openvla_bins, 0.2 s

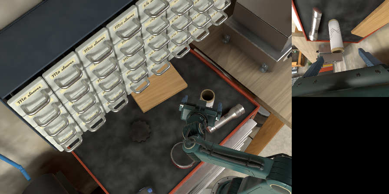R 201 20 1188, 27 -39 88, -96 -22 19, 110. Camera 1277, -7 -42 -90

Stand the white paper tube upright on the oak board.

132 128 131 138 134 136 255
